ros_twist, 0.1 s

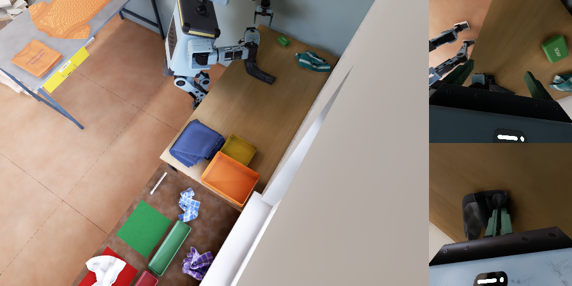R 448 -47 21, -5 -48 -88, 8 87 -48, 6. L 574 149 180, -9 -23 -97, 93 -38 0, 110. Base. Camera -30 -1452 1725, 4 39 -92, 99 -16 -3

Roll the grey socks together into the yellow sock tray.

right_twist: {linear: {x: 0.000, y: -0.001, z: 0.000}, angular: {x: 0.07, y: -0.02, z: 0.00}}
right_gripper: {position: 0.000}
left_twist: {linear: {x: 0.000, y: 0.000, z: 0.000}, angular: {x: 0.00, y: 0.00, z: 0.00}}
left_gripper: {position: 0.110}
cmd_vel: {linear: {x: 0.000, y: 0.000}, angular: {z: 0.00}}
